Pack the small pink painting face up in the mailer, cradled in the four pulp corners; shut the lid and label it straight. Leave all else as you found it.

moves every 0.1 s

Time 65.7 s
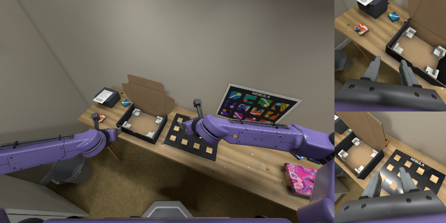C550 R523625339476572565593498537048e617581282 L432642339496573568600500506049e370568260 E500550

R509496498503504503500
hold
hold
hold
hold
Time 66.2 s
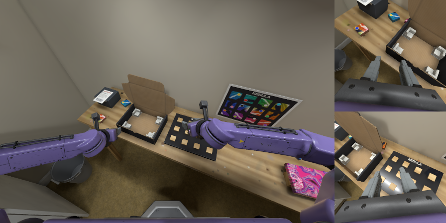C550 R525624338476570568594500533048e619581280 L432642339496573568600500506049e370568259 E500550

B500500496
B500500490
B500500482
B500500474
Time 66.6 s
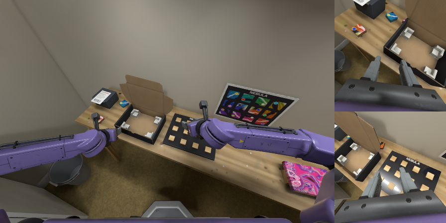C550 R525624339476570568594500533048e620581279 L432642339496573568600500506049e370568260 E500550

R502500500 L501500500 B500500466
B500500459
L501500500 B500500453
B500500446
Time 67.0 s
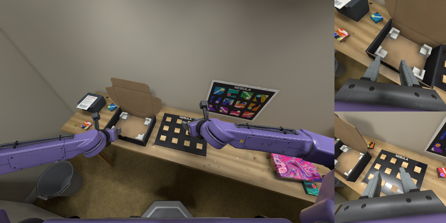C550 R526624339477570568594500533048e619581279 L432642339496573568600500506049e370568260 E500550

L501500500 B500500440
B500500435
R501500499 B500500430
L501499500 B500500425
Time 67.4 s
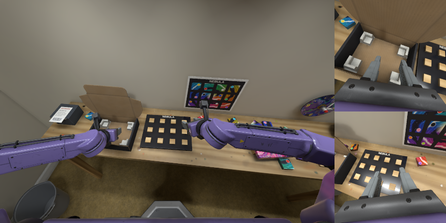C550 R526624338476570568594500533048e620581279 L432642339496573568600500506049e370568260 E500550

B500500421
B500500418
L501500500 B500500415
B500500413
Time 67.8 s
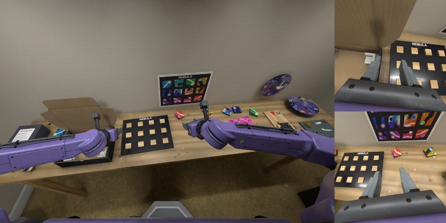C550 R526624338476570568594500533048e621581275 L432642339496573568600500506049e371567264 E500550

B500500411
R501500500 B500500410
B500500410
R501500500500501500500 L500500500500501500500 B500500411
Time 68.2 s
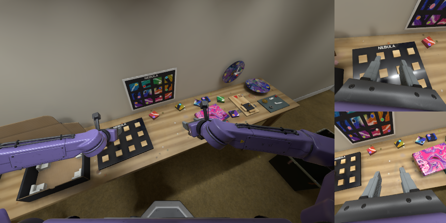C550 R526624338476570568594500533048e620581279 L433642339496573568600500506049e370567260 E500550

B500500413
B500500414
B500500417
B500500420
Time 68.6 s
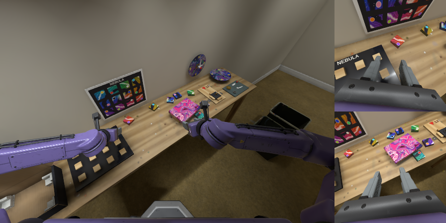C550 R526624338477570568595500532048e620581279 L433642339496573568600500506049e370568260 E500550

B500500424
B500500428
R499500500 L499499499 B500500434
B500500439
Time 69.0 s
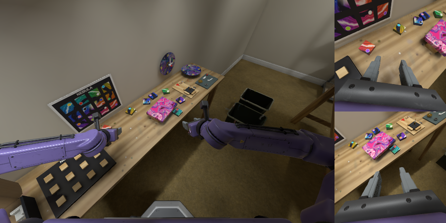C550 R526624338477570568595500533048e619581279 L432642339496573568600500506049e370568260 E500550

B500500445
B500500451
B500500459
R499499500 L499500500500499500500 B500500466
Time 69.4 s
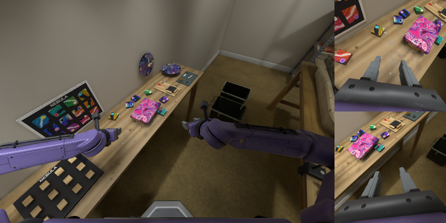C550 R526624338477570568595500533048e619581279 L432642339496573568600500506049e370568260 E500550

R499499500500499500500 B500500473
B500500480
R499500500 B500500487
L499500499
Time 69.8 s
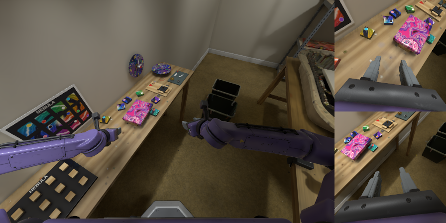C550 R525624339476570568594500533048e619581279 L432642339496573568600500506049e370568260 E500550

hold
hold
hold
hold
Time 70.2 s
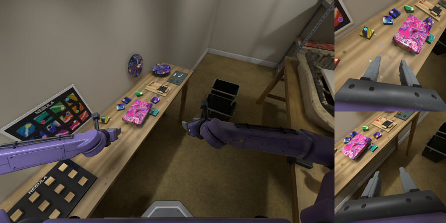C550 R525624339476570568594500533048e619581280 L432642339496573568600500506049e370568259 E500550

L501500501500500501496
L506500505501501505500
L512500510502502511500
L523500519503504520496
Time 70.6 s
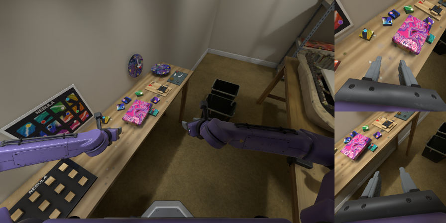C550 R525624339476570568594500533048e620581280 L434642340493572569600505505045e372565265 E500550

L533501527504506528500
L543502534505508535500
L548505537505508539500
L549510537504507542500
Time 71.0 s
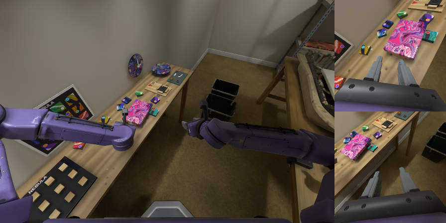C550 R525624338476570568594500533048e619581279 L446643351472561574590543499041e398557294 E500550

L548517535501505543500
L545524533499504543500
L543528531497502542500
L539527527497501538500
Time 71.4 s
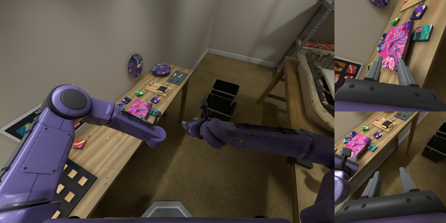C550 R525624339476570568594500533048e619581280 L462651364448540576556583495041e439564308 E500550

L535524523497501533500
L526517517498501524500
L516511511499501516500e527533491
L507505506499500508500e510518495
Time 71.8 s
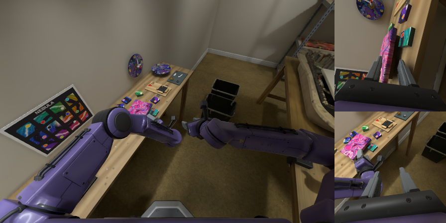C550 R525624339476570568594500533048e619581280 L473658370438522575526596492041e460580305 E500550

hold
hold
hold
hold
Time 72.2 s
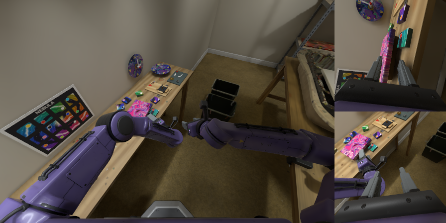C550 R525624339476570568594500533048e619581279 L474658371437521575523597492041e461582304 E500550

L495500506
L490500513500499500500
L485500519500498500500
L484501522500497500500
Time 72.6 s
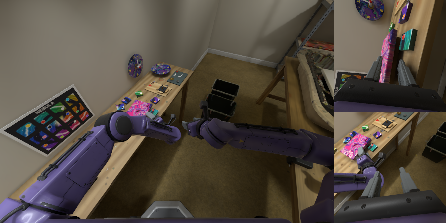C550 R525624339476570568594500533048e619581279 L470658376436521574523597492041e460583305 E500550

L484503521
L485503518
L487501514501500502500
L490499511502500505500
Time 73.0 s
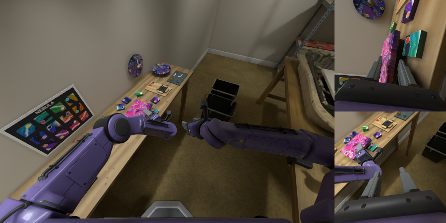C550 R525624339476570568594500533048e619581279 L465659382435520573522597493041e457586305 E500550

L494495507503500508500
L497492503503500510500
hold
hold
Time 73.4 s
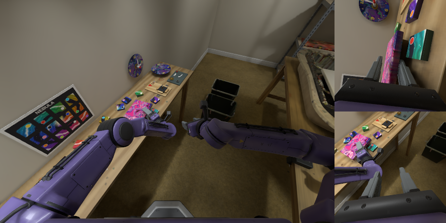C550 R525624339476570568594500533048e619581279 L464657383433511574512599496041e459589303 E500550

L500499500501500501500
hold
L500500500500500500494
hold
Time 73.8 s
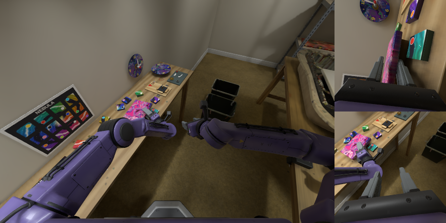C550 R525624339476570568594500533048e619581279 L464657383433510574511599496035e460589303 E500550

L499500500500500500494
hold
L499499500500500500494
hold
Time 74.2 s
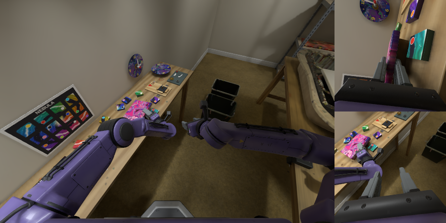C550 R525624339476570568594500533048e619581279 L464657383433511574512599496023e460589303 E500550

L500500500500500500494
hold
L500500500500500500494
hold
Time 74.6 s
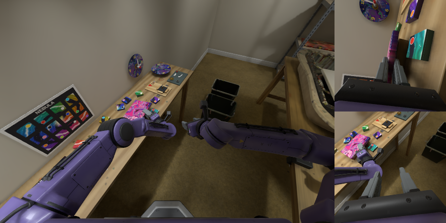C550 R525624339476570568594500533048e619581279 L464657383433511574512599496016e460589303 E500550

L500496500
L500490500
L500482500501500501494
L500475499501500503500
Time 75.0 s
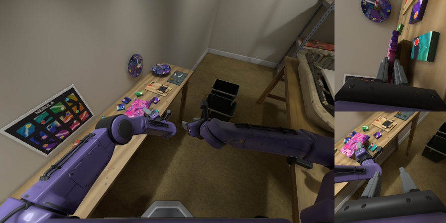C550 R525624339476570568594500533048e619581279 L464653383433511574512599496016e459586304 E500550

L500469499502500506500
L501466499503500508500
L501469500503500508500e503483501
L501476500503500507500e499490501
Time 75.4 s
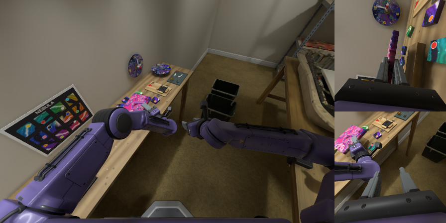C550 R525624339476570568594500533048e619581279 L464643383433504574504600499016e460578305 E500550

L500486500
L500493500
hold
L500499500500500501500
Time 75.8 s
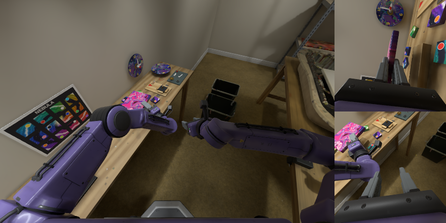C550 R525624339476570568594500533048e619581279 L464639383433501574501600500016e459576305 E500550

hold
hold
R496501499496505499496 L504499493500505501500
R492503497491511498500 L508498484500511500500
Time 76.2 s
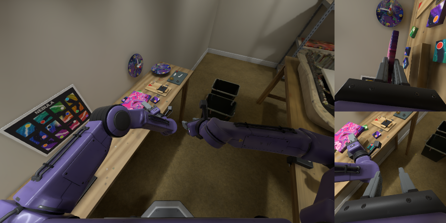C550 R525624338479571567595500530044e618581280 L465639382435500576500600500016e459576305 E500550

R487504494484518497496 L512497475500518500500
R484504492481522497500 L514497470500521500500
R485503493483520497496 L515496466501523501500e495472499
R489502494488515497500 L516496465501524501500e494477499
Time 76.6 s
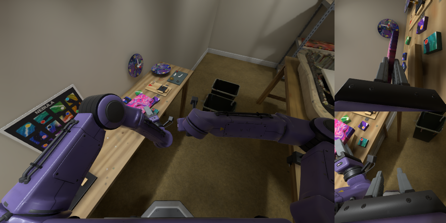C550 R520626336494583555600501509036e607578293 L470639373454500589500600500016e458565305 E500550

R495501496493508498500 L517496464501525500500e496478498
L518496464500525500500e496482498
R501500499499501500500 L519496463500524500500e497485498
L519496463500524500500e495490499
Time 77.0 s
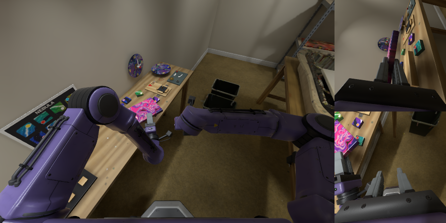C550 R519626336500587550600500502036e602577296 L477637358487501599500600499016e455559305 E500550

R500500500500500500497 L518497463501524500500e494492500
R499500500500500500497 L518497463501525500500e495494500
L518497462501525500500e499495499
L519496461501525500500e499496499
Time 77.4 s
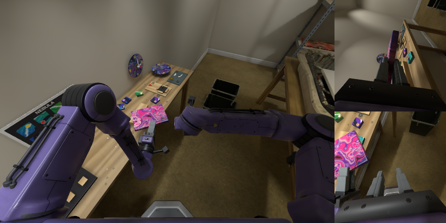C550 R519626335500587550600499501033e602577296 L483636345518500598500600500016e454556305 E500550

L518496461501525500500e494498501
L518497462500524500500e490500502
L514497468500520500500e490501502
R500500500 L510498476501514500500e492502502
